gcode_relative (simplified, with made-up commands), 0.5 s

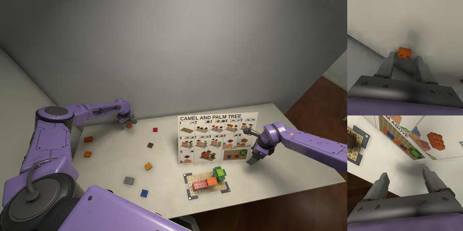R 540 -250 881, 0 0 -100, 97 -25 0, 80. L 531 518 802, 9 15 -98, -88 47 -1, 49. Base. Camera 123 28 1537, 61 23 -76, 35 -93 0

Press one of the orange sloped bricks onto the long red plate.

T2 G91 G1 X2.0 Y1.2 Z-19.8 A0.0 B0.0 C-0.2 S48.7
